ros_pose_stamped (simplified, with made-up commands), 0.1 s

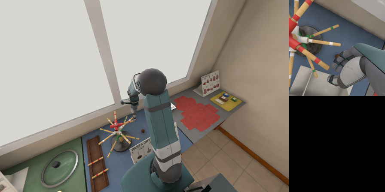R 442 -15 313, -68 20 -71, 66 -24 -71, 18, tips 15 30 124, 24 63 125, 7 64 125. Base. Camera 14 132 966, 65 -35 -67, -48 -88 0
pose: {position: {x: 0.4419, y: -0.0152, z: 0.3127}, orientation: {x: -0.752, y: -0.536, z: 0.237, w: 0.303}}
gripper: {position: 0.0181}
thumb: {thumb_x: 0.0152, thumb_y: 0.0305, thumb_z: 0.1242}
index: {index_x: 0.0237, index_y: 0.0632, index_z: 0.1251}
middle: {middle_x: 0.0067, middle_y: 0.0638, middle_z: 0.1250}
base: {forward: 0.0000, left: 0.0000, turn_left: 0.000}

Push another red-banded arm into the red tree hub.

pose: {position: {x: 0.4298, y: -0.0181, z: 0.3363}, orientation: {x: -0.711, y: -0.596, z: 0.244, w: 0.282}}
gripper: {position: 0.0179}
thumb: {thumb_x: 0.0154, thumb_y: 0.0308, thumb_z: 0.1243}
index: {index_x: 0.0234, index_y: 0.0632, index_z: 0.1250}
middle: {middle_x: 0.0066, middle_y: 0.0639, middle_z: 0.1250}
